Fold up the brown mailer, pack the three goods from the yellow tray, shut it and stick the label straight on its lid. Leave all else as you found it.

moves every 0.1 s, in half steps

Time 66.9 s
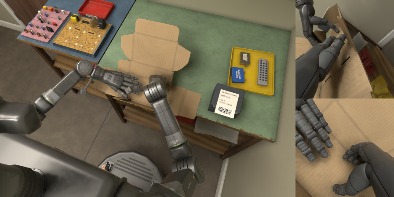C565 R494705354501600500505500600066t515506625i521587625m504588625r487588622l472590609e523683262 L456715364534593512412527538030t557397574i527357596m504347602r482355598l460380588e367678316

Lt497499501
Rt500503500i500497500
Ri500498501m500499501 Lt499500500
Rt501502500
hold
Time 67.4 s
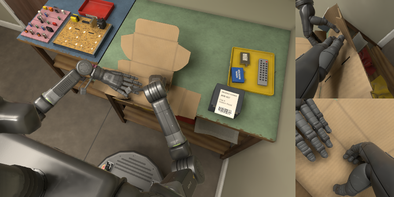C565 R494705354500600500505500600066t514506624i520588625m503588625r487588622l472590609e523683262 L456714364534593512412527539029t554396575i527357596m504347602r482355598l460379588e367678316

Rt501501500i501499500 Lt501500500
L482502505t500499500
L453502508497498501500t501500499
L427500513496498501500
L421500513493498502500
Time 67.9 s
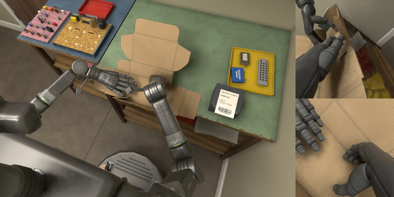C565 R494705354500600500505500600067t515506624i521588625m504588624r487588622l472590609e523683262 L449715364534594512411527537029t553395574i527357596m504347602r482355598l460379588e362677315

L418500499489488503500
L415504477484476505500t502500500
L413502462480466504500
L413500456477464505500
L422480475480460502500
